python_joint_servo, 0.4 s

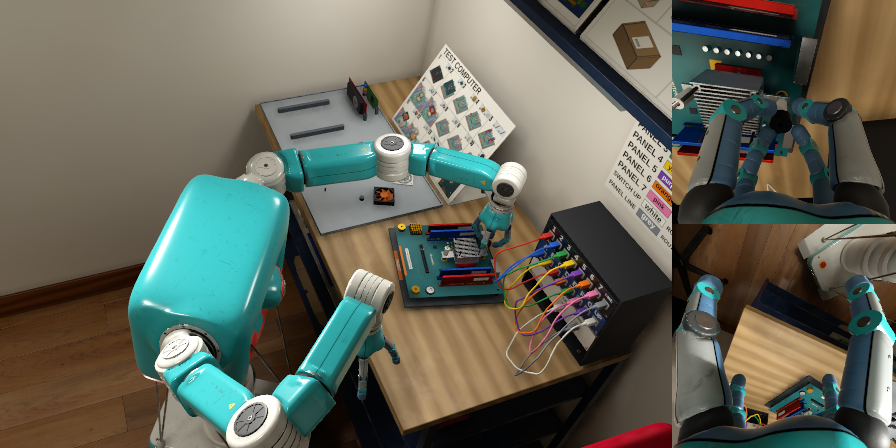R joints 124 66 -81 113 -54 93 149, 367 -176 242, 0 -1 -100, -24 97 -1, 126, tips 0 -73 123, 72 0 123, 0 72 123, -72 0 123. L joints 93 45 -69 42 -89 97 85, 635 337 97, -1 0 -100, 35 94 0, 26, tips 0 19 123, 18 0 122, 0 -20 123, -20 0 123. Torso joints 311. Base. Camera 388 -826 1326, -9 67 -73, 98 19 5
right.servo_j([2.159, 1.158, -1.421, 1.974, -0.949, 1.624, 2.608])
right.gripper.move(0.126)
right.move_thumb(0.000, -0.073, 0.123)
right.move_index(0.072, 0.000, 0.123)
right.move_middle(0.000, 0.072, 0.123)
right.move_ring(-0.072, 0.000, 0.123)
left.servo_j([1.615, 0.791, -1.212, 0.734, -1.562, 1.695, 1.490])
left.gripper.move(0.026)
left.move_thumb(0.000, 0.019, 0.123)
left.move_index(0.018, 0.000, 0.122)
left.move_middle(0.000, -0.020, 0.123)
left.move_ring(-0.020, 0.000, 0.123)
torso.move(0.311)
base.move(0.000, 0.000, 0.000)

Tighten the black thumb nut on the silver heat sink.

right.servo_j([2.159, 1.160, -1.420, 1.975, -0.949, 1.624, 2.608])
left.servo_j([1.612, 0.795, -1.214, 0.751, -1.549, 1.691, 2.437])
left.gripper.move(0.021)
left.move_thumb(0.000, 0.015, 0.123)
left.move_index(0.016, 0.000, 0.123)
left.move_middle(0.000, -0.017, 0.124)
left.move_ring(-0.016, 0.000, 0.123)
base.move(0.000, 0.000, -0.001)
